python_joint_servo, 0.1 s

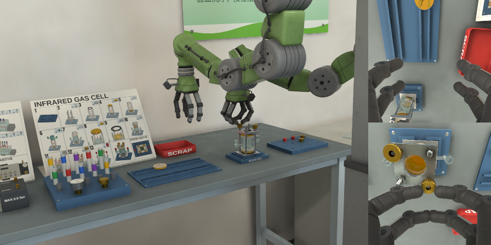R joints -31 13 29 70 128 133 68, 523 50 132, 14 1 -99, -5 100 1, 13, tips 19 -15 131, 18 14 131, -18 6 130, -18 -6 130. L joints 4 6 56 50 122 146 -63, 561 233 179, 0 0 -100, 100 -1 0, 74, tips 19 45 146, 18 -45 147, -18 -45 146, -18 45 146. Torso joints 830. Base. Camera -702 881 467, 87 -44 -21, -46 -89 -5
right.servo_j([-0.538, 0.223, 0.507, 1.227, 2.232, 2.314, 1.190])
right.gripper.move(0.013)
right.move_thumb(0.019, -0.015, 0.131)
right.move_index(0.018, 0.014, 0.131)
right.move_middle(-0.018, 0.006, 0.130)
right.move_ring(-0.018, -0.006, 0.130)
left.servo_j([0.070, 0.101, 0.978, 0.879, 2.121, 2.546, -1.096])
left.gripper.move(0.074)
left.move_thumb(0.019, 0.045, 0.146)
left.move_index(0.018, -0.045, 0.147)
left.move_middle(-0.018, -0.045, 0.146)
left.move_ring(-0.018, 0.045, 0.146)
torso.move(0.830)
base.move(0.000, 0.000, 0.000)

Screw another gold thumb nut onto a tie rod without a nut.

right.servo_j([-0.551, 0.253, 0.459, 1.242, 2.118, 2.392, 1.660])
right.gripper.move(0.000)
right.move_thumb(0.018, -0.005, 0.126)
right.move_index(0.018, 0.000, 0.123)
right.move_middle(-0.018, -0.005, 0.123)
right.move_ring(-0.018, 0.005, 0.123)
left.servo_j([0.070, 0.101, 0.978, 0.878, 2.120, 2.546, -1.096])
left.move_ring(-0.018, 0.046, 0.146)
